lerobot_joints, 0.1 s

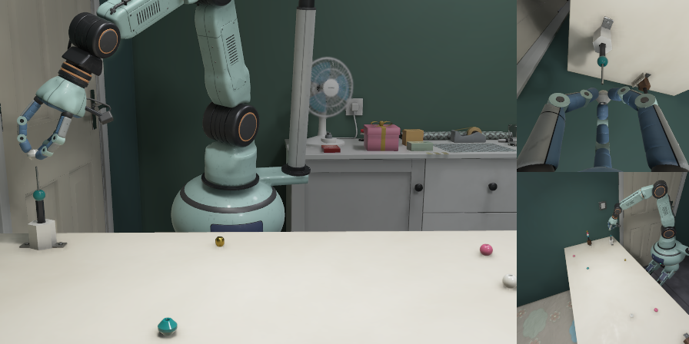R joints 49 8 104 -14 38 -15, 306 -440 198, 6 -48 -87, 92 -31 24, 18, tips 0 -16 146, 14 9 146, -16 9 147. Torso joints 160. Base. Camera 1399 -231 349, -96 20 -19, 21 98 -1
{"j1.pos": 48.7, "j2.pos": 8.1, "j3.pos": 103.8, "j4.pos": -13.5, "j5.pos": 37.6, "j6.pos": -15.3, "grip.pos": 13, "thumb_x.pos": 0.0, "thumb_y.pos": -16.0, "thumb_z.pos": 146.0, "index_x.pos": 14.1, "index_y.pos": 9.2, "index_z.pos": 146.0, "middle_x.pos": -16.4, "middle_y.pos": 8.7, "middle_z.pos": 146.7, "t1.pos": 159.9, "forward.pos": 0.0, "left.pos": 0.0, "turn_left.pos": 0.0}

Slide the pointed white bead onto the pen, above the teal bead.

{"j1.pos": 48.7, "j2.pos": 8.3, "j3.pos": 104.2, "j4.pos": -13.8, "j5.pos": 37.0, "j6.pos": -14.9, "grip.pos": 2, "thumb_x.pos": 0.0, "thumb_y.pos": -12.9, "thumb_z.pos": 144.6, "index_x.pos": 7.9, "index_y.pos": 7.4, "index_z.pos": 143.3, "middle_x.pos": -10.4, "middle_y.pos": 5.9, "middle_z.pos": 144.1, "t1.pos": 159.9, "forward.pos": 0.0, "left.pos": 0.2, "turn_left.pos": 0.0}
